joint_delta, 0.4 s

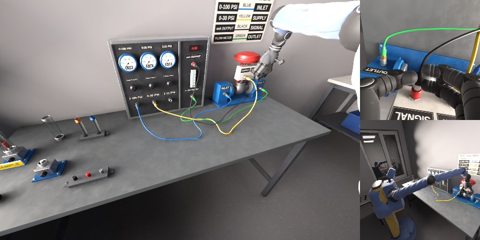R joints 120 31 -140 41 -73 43 -13, 1024 -585 205, 20 6 -98, -39 92 -3, 5, tips 0 -15 160, 15 12 160, -15 12 162. Torso joints 556. Base. Head -3 36. Camera 143 -11 523, 81 -4 -59, -5 -100 0

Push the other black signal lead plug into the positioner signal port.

R487482488467501522490495t500523483i500483490m500478486 E501500
